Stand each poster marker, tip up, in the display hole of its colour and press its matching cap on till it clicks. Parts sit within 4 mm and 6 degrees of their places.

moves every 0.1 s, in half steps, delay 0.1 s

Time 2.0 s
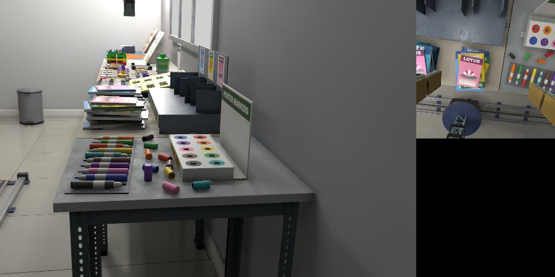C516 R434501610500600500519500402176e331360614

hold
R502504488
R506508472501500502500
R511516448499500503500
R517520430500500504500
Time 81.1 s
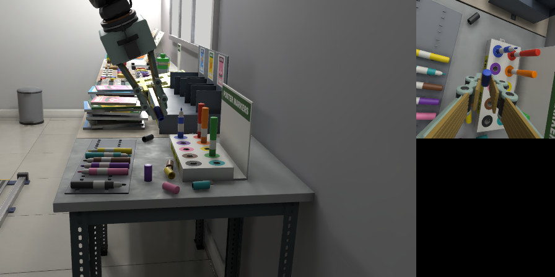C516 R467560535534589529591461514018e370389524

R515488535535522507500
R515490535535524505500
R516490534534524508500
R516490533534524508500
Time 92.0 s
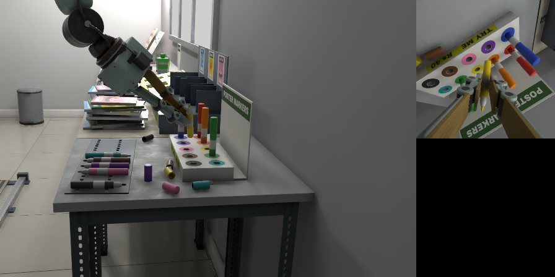C516 R486565532571567523517452586016e378401523

R526502500473474492500
R526504500471474493500
R524504501471474493500
R524506501472474494500
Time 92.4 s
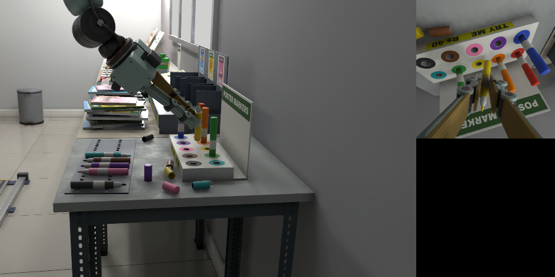C516 R491566532570568523496471596016e380403523

R522504500472474494500
R520504501472476494500
R518504501476478495500
R516504502479480496500
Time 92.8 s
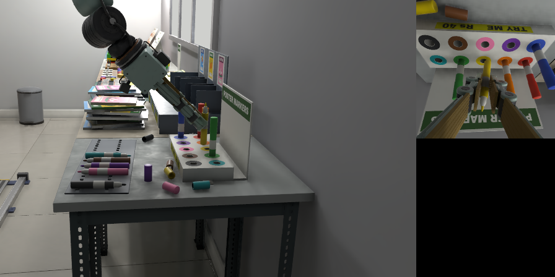C516 R495567532568570523478490597016e381405524

R513504501483486496500
R509502501488490496500
hold
hold
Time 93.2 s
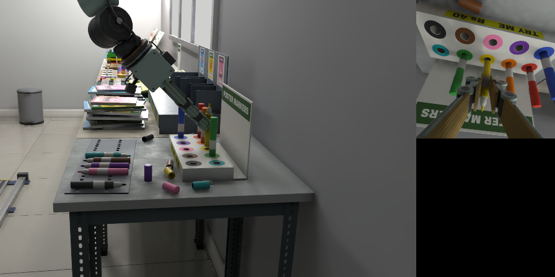C516 R498568532567571522470500595016e382406525

R500500500500500500500
hold
hold
R499502498
R501506497
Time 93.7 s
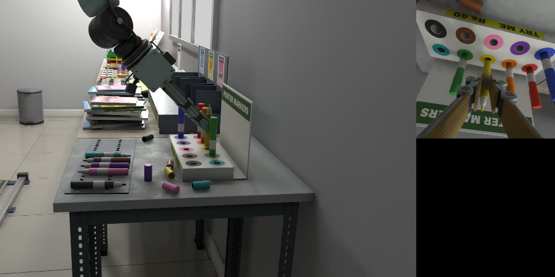C516 R498568532567571522470500595016e382406525

R501510497
R500512500
R500512500
R500510500
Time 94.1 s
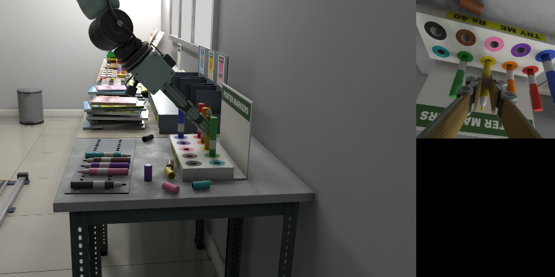C516 R498570532567571522470500595016e383408525

R500510500
R500510500
R500512500
R500512500
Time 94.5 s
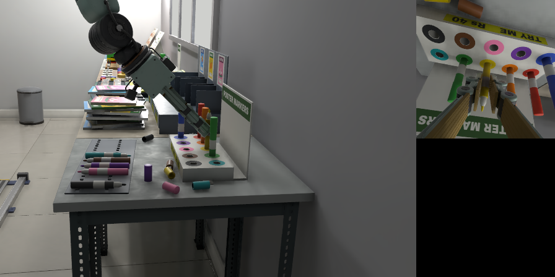C516 R498572532567571522470500595016e384410525

R500512500
R500512500
R500512500
R500512500
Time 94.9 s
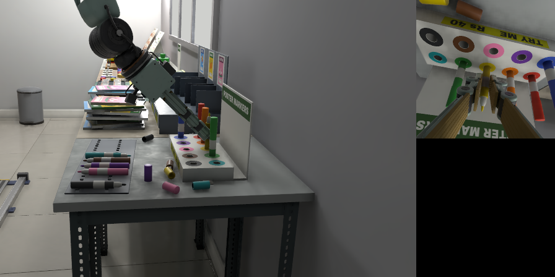C516 R498575532567571522470500595016e385412524

R500512500
R500510500
hold
R500502500
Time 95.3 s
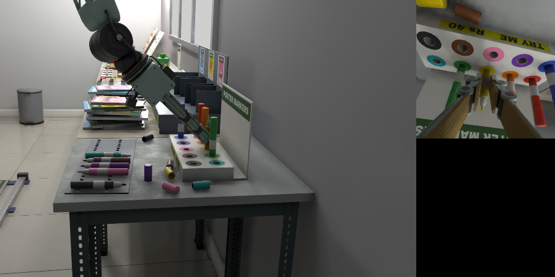C516 R498577532567571522470500595016e385413524

hold
hold
R500500500500500500515
hold
hold
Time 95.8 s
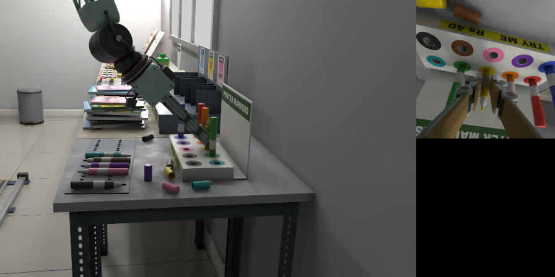C516 R498577532568570522470500595031e385413524

R500500500
R496500500501502502500
R481496497503508507500
R473490492505518513500
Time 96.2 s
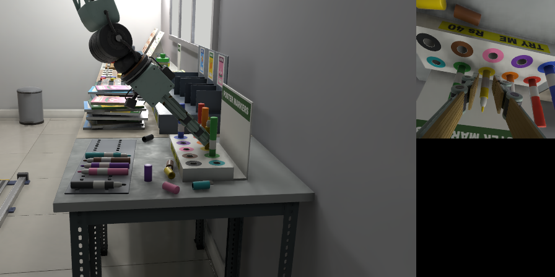C516 R496577532567572521472498596032e385412525

R471484488507526517500
R476488484507532521500
R483486475507534521500
R490484470506536519500
